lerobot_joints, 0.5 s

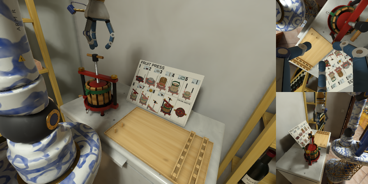R joints -33 -3 -13 95 1 91 10, 370 118 409, -5 1 -100, 98 18 -5, 53, tips 0 -35 147, 30 17 147, -29 17 146. Torso joints 585. Base. Camera 9 -330 514, 72 48 -50, 58 -81 5
{"j1.pos": -33.2, "j2.pos": -2.9, "j3.pos": -12.8, "j4.pos": 94.6, "j5.pos": 0.8, "j6.pos": 91.0, "j7.pos": 10.2, "grip.pos": 37, "thumb_x.pos": 0.0, "thumb_y.pos": -34.7, "thumb_z.pos": 146.8, "index_x.pos": 30.2, "index_y.pos": 17.4, "index_z.pos": 146.9, "middle_x.pos": -29.5, "middle_y.pos": 17.2, "middle_z.pos": 146.3, "t1.pos": 585.4, "forward.pos": 0.0, "left.pos": 0.0, "turn_left.pos": 0.0}

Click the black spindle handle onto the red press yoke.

{"done": true}
